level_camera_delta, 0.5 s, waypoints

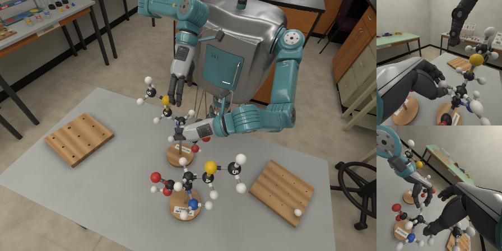R 5 402 473, 5 100 -3, -40 -1 -92, 88, tips 15 -4 125, 24 98 125, 6 98 125. L 10 513 412, -37 72 59, 84 -2 55, 18, tips 15 -29 124, 24 -63 125, 6 -63 125. Base. Camera 779, 4 77 64, 100 -5 0

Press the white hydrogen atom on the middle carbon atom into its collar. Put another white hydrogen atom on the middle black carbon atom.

R500500500500500500501t500500500i500500500m500500500 L500501504500500500485t501492498i499504499m500503499 B500500500
